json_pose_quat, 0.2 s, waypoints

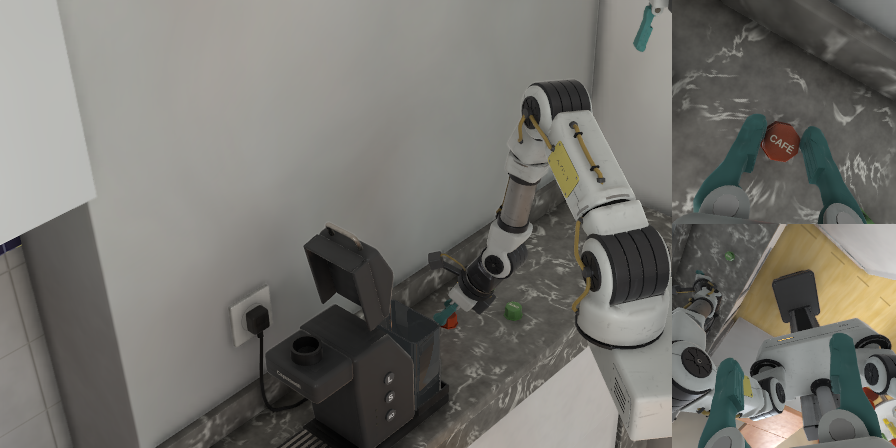R 340 45 607, 0 0 -100, 0 -100 0, 72. L 415 375 63, 34 45 -82, 80 -60 0, 29. Camera -1199 661 1353, 83 -5 -55, -9 -99 -6
{"right": {"position": [0.340, 0.045, 0.607], "rotation": [0.001, 1.000, 0.000, -0.001], "gripper": 0.072}, "left": {"position": [0.415, 0.375, 0.063], "rotation": [0.132, -0.853, -0.429, -0.266], "gripper": 0.029}}

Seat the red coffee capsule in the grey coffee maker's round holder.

{"right": {"position": [0.339, 0.044, 0.607], "rotation": [0.000, 1.000, 0.000, 0.000]}, "left": {"position": [0.402, 0.379, 0.117], "gripper": 0.027}}
